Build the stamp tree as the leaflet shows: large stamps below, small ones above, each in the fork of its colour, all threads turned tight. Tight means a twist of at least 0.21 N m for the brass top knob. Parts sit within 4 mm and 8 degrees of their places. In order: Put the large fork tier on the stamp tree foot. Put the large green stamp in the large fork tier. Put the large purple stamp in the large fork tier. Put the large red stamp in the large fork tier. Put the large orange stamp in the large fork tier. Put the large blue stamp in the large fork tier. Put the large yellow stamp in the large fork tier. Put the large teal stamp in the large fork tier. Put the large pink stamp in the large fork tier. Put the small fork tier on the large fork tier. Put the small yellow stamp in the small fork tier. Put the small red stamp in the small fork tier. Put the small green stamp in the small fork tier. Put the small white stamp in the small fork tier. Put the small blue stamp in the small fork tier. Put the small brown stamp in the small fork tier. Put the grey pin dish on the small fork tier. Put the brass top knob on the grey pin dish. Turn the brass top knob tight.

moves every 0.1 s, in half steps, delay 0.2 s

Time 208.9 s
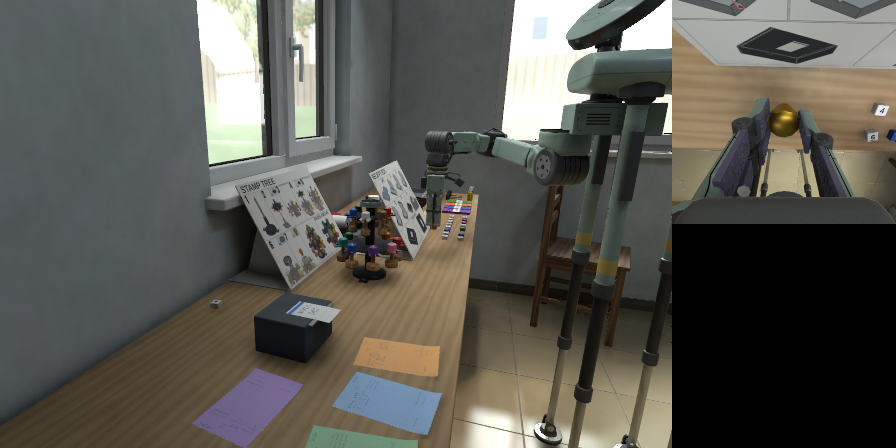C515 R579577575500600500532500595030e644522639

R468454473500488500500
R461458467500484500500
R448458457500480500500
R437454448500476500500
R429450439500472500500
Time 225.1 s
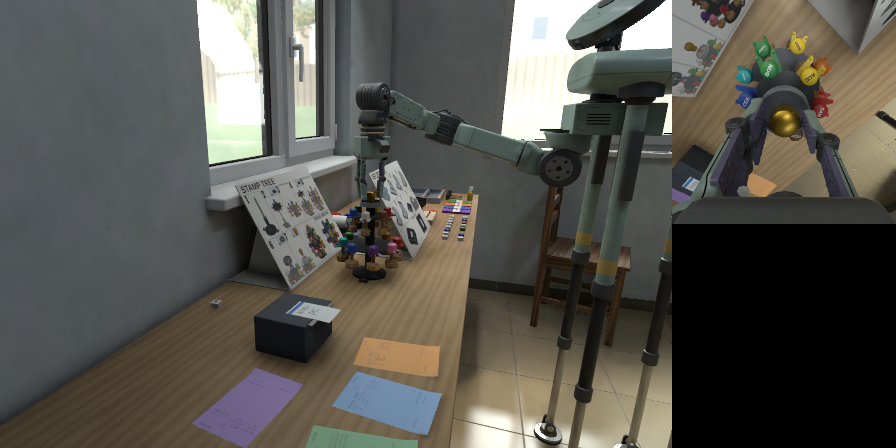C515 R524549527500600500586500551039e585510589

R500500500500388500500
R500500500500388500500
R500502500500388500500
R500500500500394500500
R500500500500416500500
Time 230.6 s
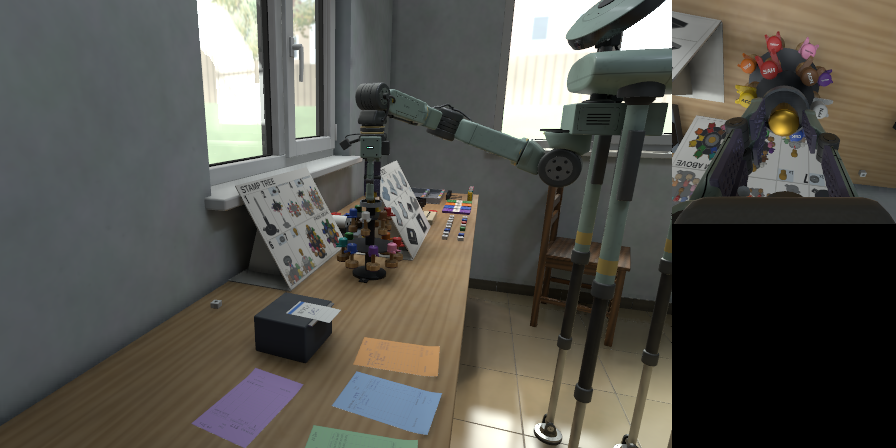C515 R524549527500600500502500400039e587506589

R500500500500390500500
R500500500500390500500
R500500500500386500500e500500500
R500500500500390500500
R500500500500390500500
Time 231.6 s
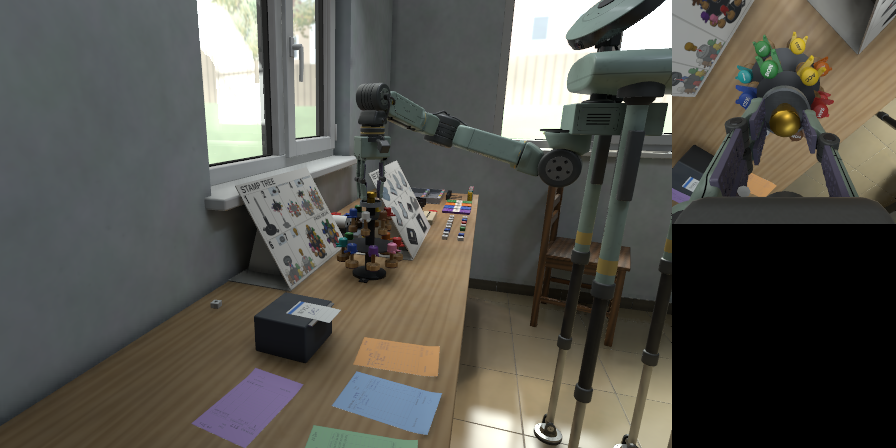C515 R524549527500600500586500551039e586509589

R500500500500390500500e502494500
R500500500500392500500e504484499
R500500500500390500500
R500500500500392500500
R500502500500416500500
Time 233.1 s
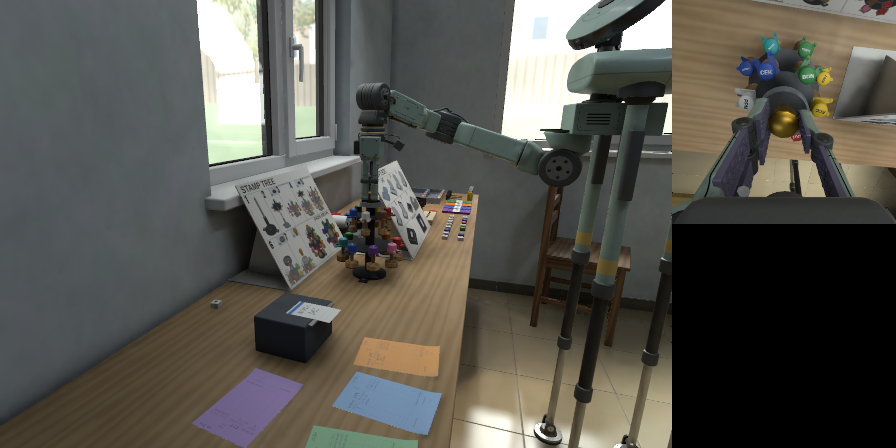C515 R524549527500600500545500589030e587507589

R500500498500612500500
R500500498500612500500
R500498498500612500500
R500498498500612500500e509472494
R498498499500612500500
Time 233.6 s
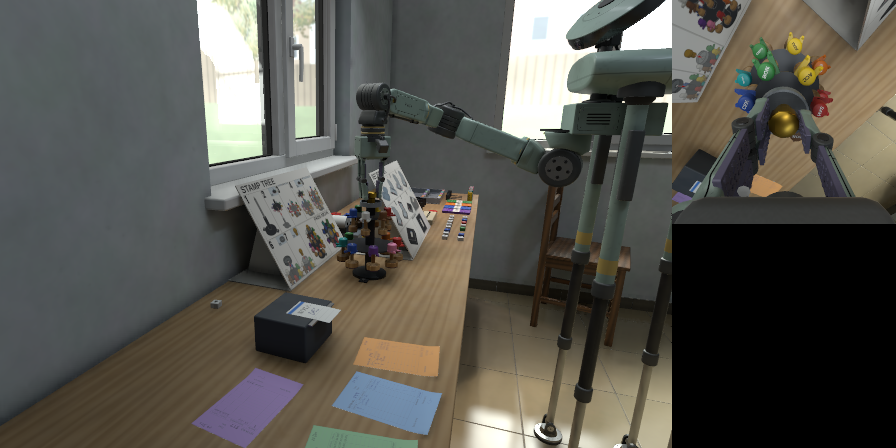C515 R524549527500600500600500507030e589502589

R498498499500612500500e499498496
R498498499500612500500
R498498499500610500500e498504499
R498498499500610500500e498506500
R498498499500610500500
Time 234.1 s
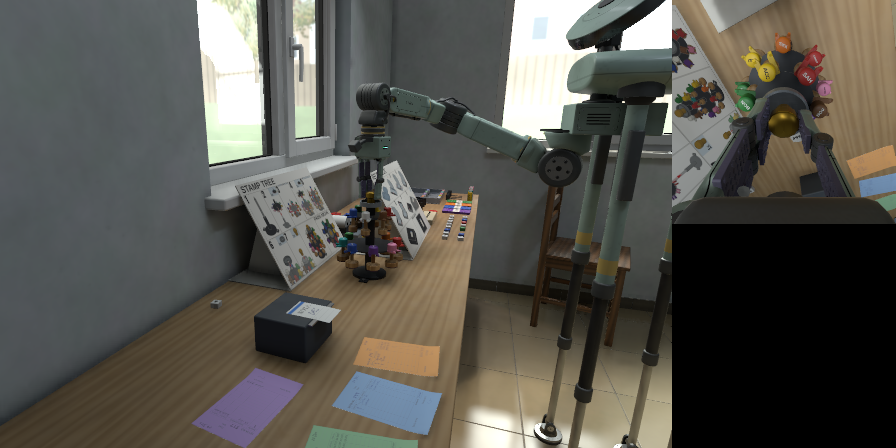C515 R525549527500600500555500417030e589499588

R498498499500612502500e502498500
R496498499500610502500e500504502
R496498501500612502500
R496498501500612502500e498502500
R498498500500612500500
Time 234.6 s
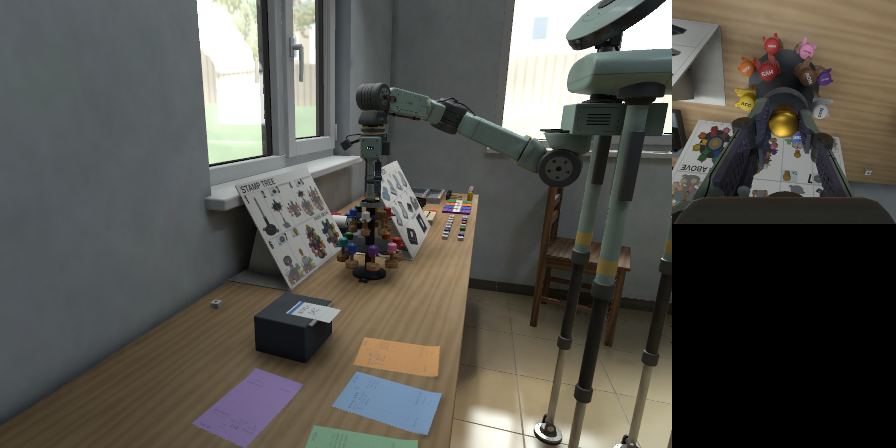C515 R525549527500600500457500410030e590499588

R498498500500614500500e500498498
R498498500502612500500e498506500
R498498500502610500500
R499498502502606500500
R499498502500586500500
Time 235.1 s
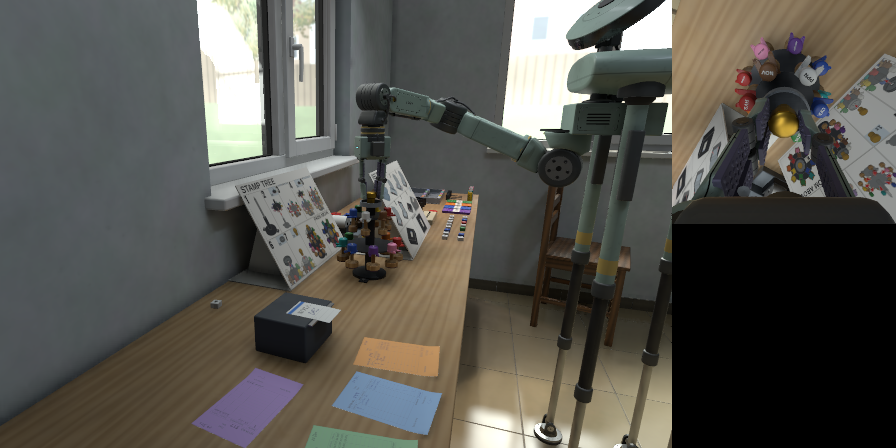C515 R524549526500600500400500493030e589499588

R500498502500560500500
R500498502500530500500
R500498500502510500500
hold
hold
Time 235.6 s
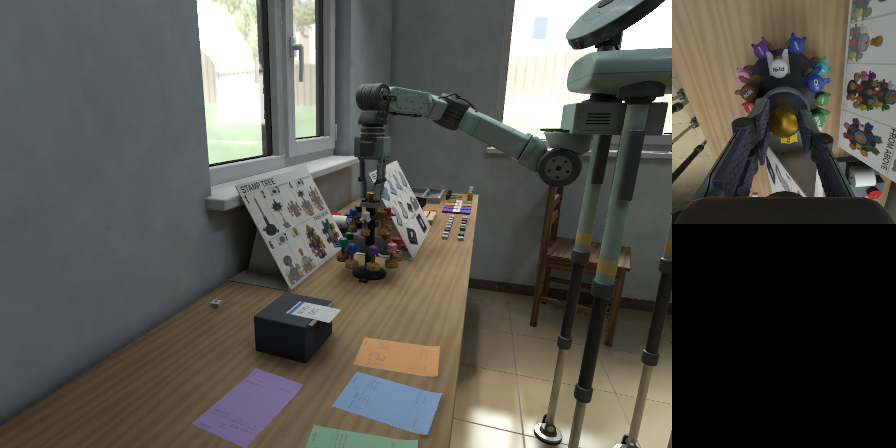C515 R524549526500600500412500548030e591496588

hold
hold
R500496502
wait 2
R500496502500482500510e497510503
R500496502500460500509
R500496502500430500500
R500500498500408500500
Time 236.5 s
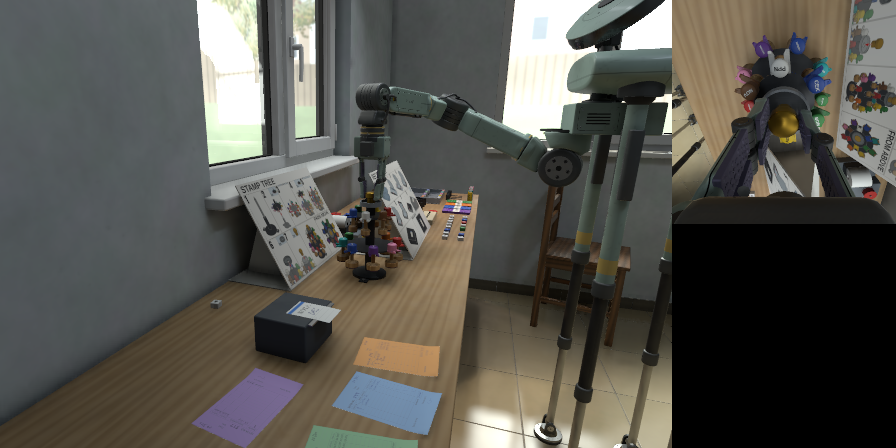C515 R524549527500600500406500535035e590497588

R501502498500398500500
R502502500500396500500
R500500500500392500500
R500500500500394500500
R500500498500394500500
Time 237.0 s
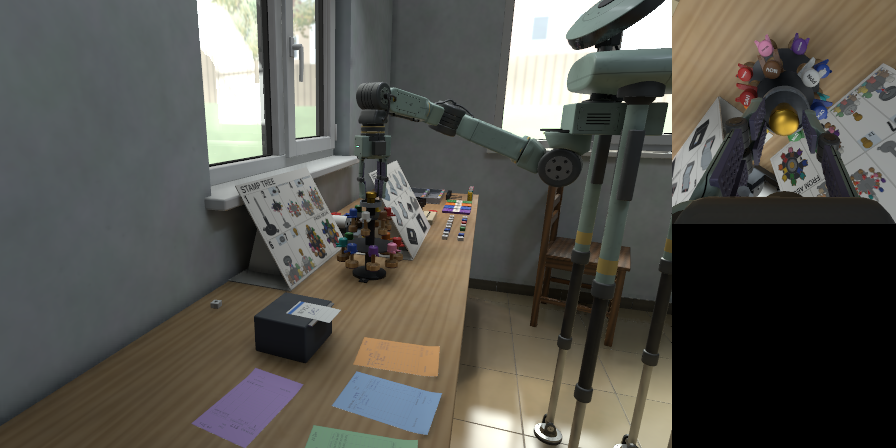C515 R524549527500600500416500446039e588502589

R500502500500394500500
R500500500500394500500
R500500500500394500500
R500500500500392500500
R500500500500392500500
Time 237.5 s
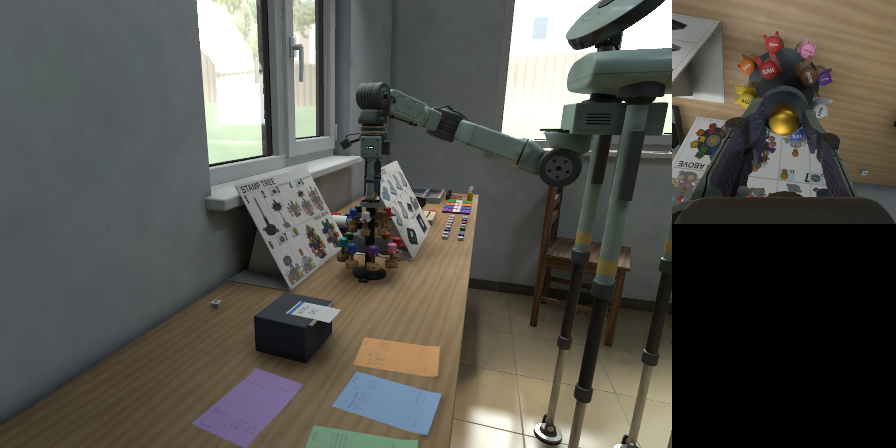C515 R524549527500600500499500400039e587507589

R500500500500396500500
R500500500500394500500
R500500500500396500500e502496500
R500500500500398500500
R500500502500420500500
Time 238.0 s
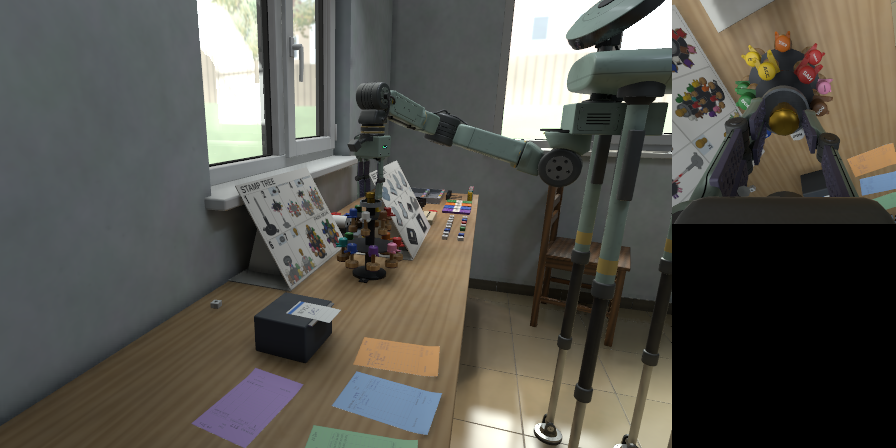C515 R524549527500600500584500445039e586509589

R500500500500450500461
R500500500500490500500
R500500500500530500500
R500500500500568500500
R500500500500594500500
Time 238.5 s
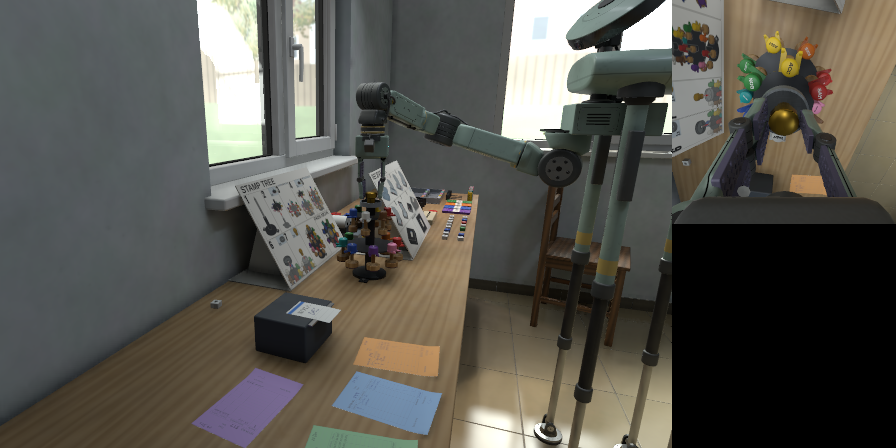C515 R524549527500600500596500472031e586510589

R500500500500604500500
R500500500500608500500
R500500500500608500500
R500500500500608500500
R500500500500608500500
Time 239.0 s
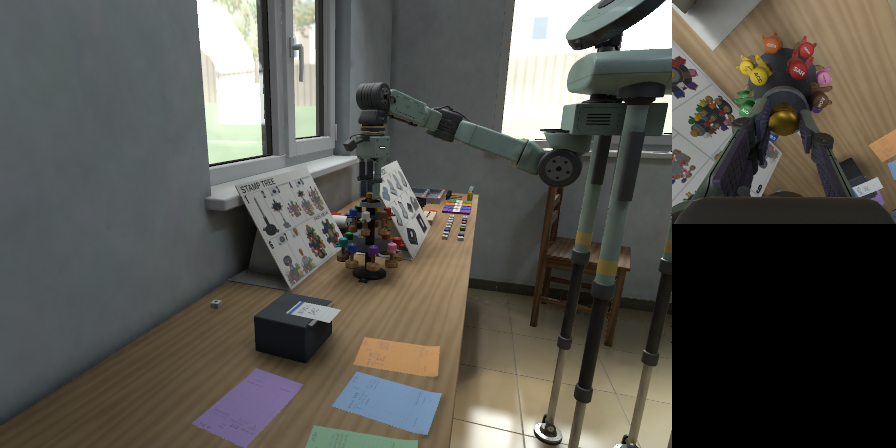C515 R524549527500600500534500406030e587505589

R500500500500606500500
R500498500500606500500
R500498500500608500500
R500498500500608500500
R500498500500608500500e498500499
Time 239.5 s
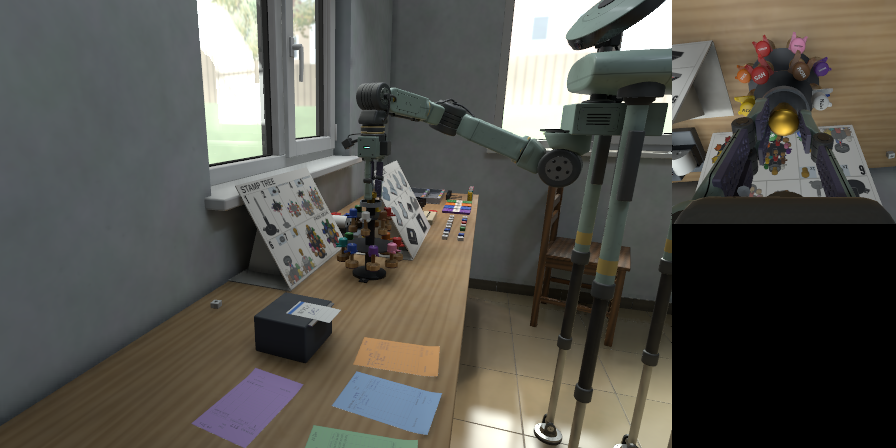C515 R524549527500600500440500420030e589500589

R500498500500608500500
R500498500500604500500e501494498
R500498500500582500500
R500498500500556498500
R500498500500536500500
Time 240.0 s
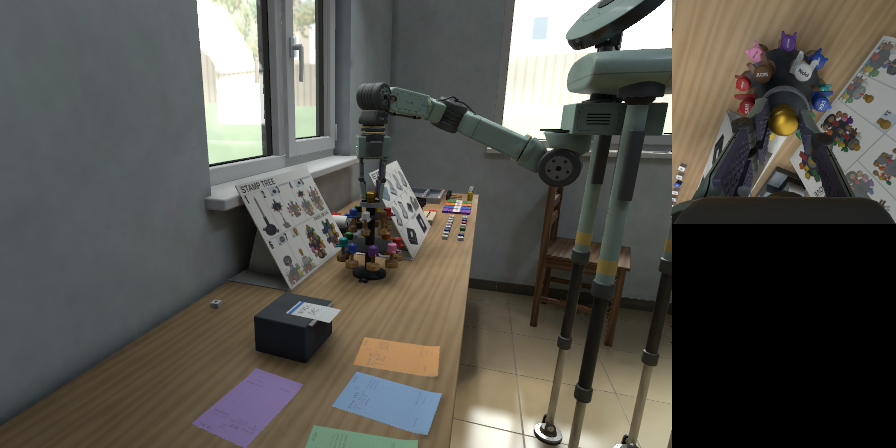C515 R524549527500600500400500499031e590498588

R500498498500522500500
hold
hold
R500496500500504500515
hold
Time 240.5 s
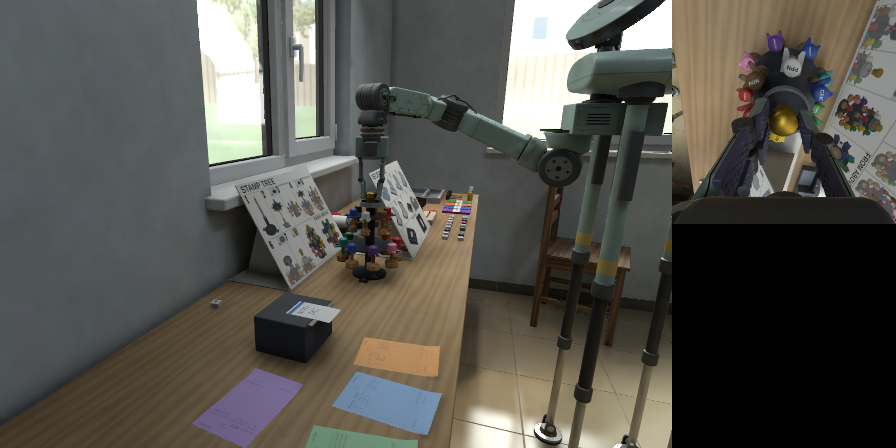C515 R524549527500600500401500516030e590497588

hold
hold
R500502500
hold
R500498500
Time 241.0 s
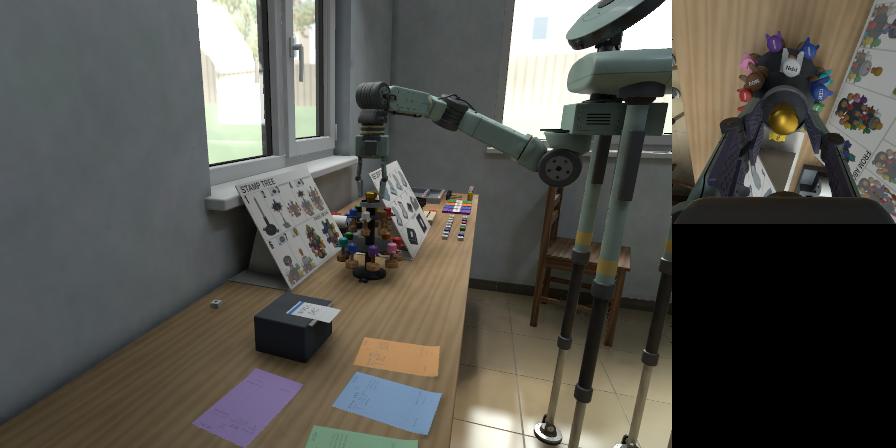C515 R524549527500600500402500518045e590497588

R500480500
R500458498500500500511
R501446496
R500442492500500500523
R497448488
R497458488500500500535
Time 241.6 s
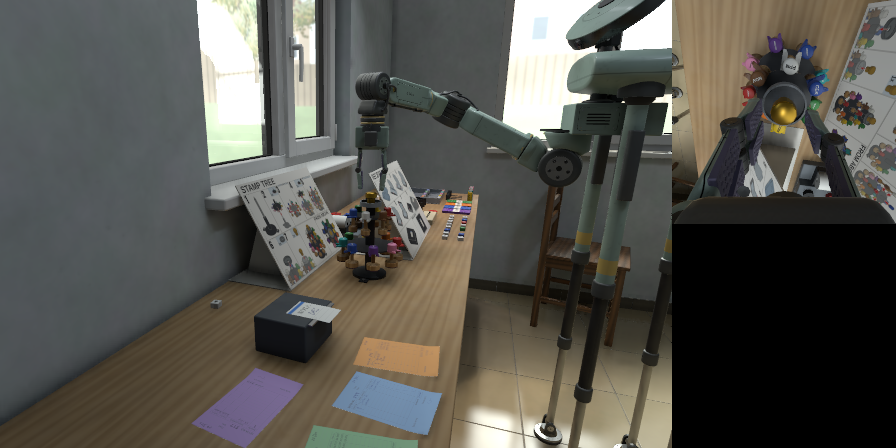C515 R524538526500600500402500518045e591493584

R497462488
R499464488500500500540
R500466490500500500539
R498468490
R499480494
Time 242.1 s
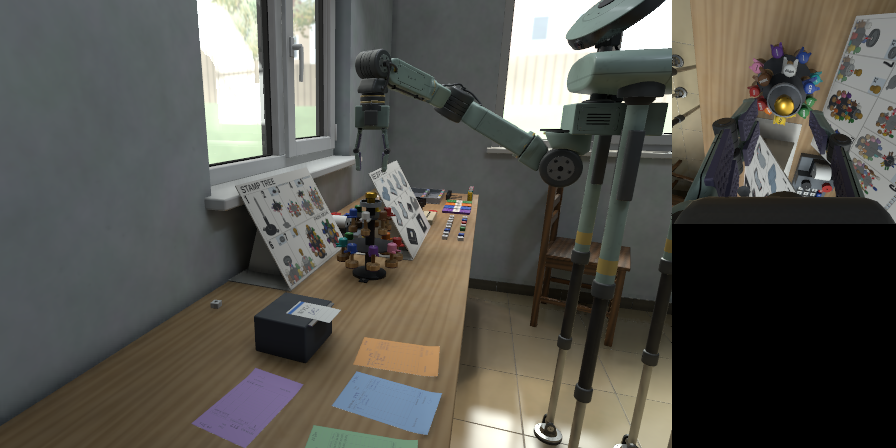C515 R524528523500600500402501518063e591489579

hold
hold
hold
hold
hold
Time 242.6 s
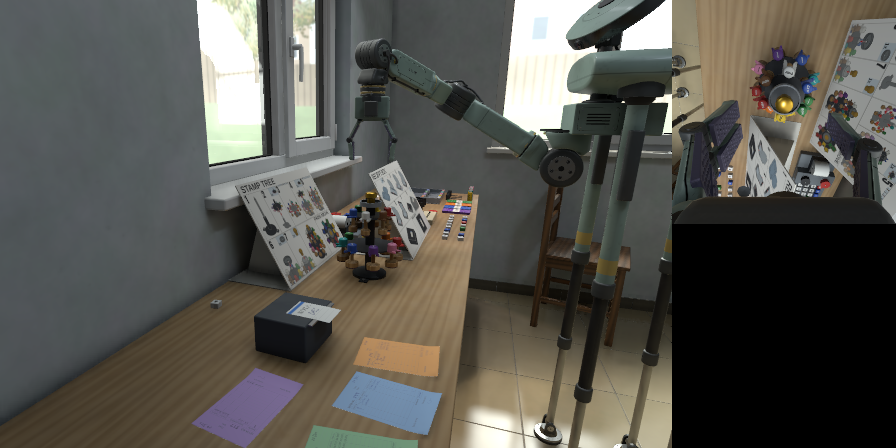C515 R524525522500600500402500518090e591488577

R500502500
hold
R500502500
hold
hold
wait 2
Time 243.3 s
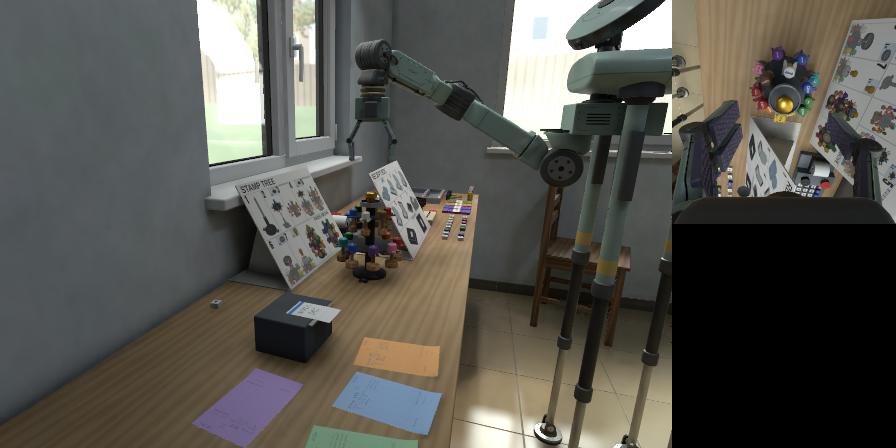C515 R524525522500600500402500518090e591488577

hold
hold
hold
hold
hold
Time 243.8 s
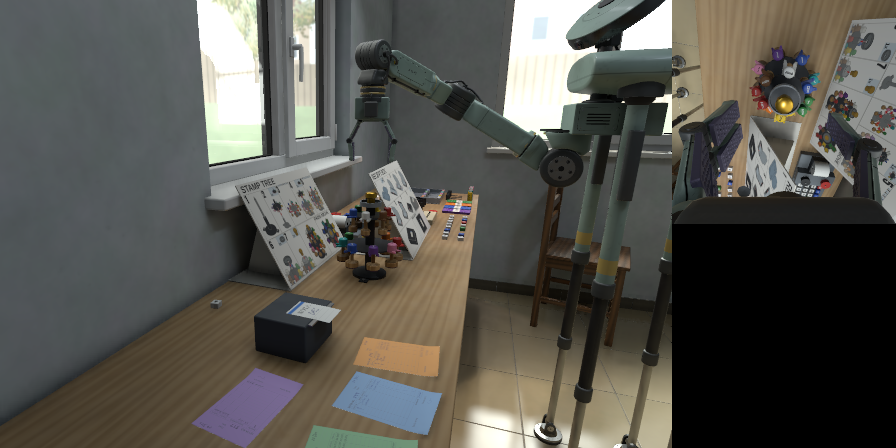C515 R524525522500600500402500518090e591488577

done
